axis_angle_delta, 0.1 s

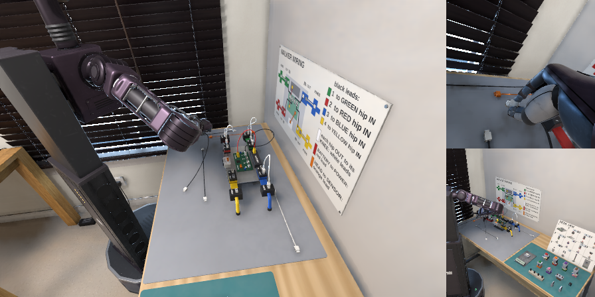R 364 -229 117, 25 33 -91, 96 2 27, 2, tips 14 29 105, 13 50 106, 5 38 53, -9 36 47, -18 35 43. Base. Camera -259 -829 646, 64 49 -60, 56 -82 -8

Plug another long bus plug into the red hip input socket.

position: 0.2 0.2 0.6; rotation: -0.44 -0.32 0.84 9.5; gripper: 0.0; thumb: 0.0 1.1 -0.4; index: 0.2 -1.1 -0.4; middle: 0.0 0.0 0.1; ring: 0.0 0.0 0.0; little: 0.1 -0.1 0.1
base: 0.0 0.0 0.0
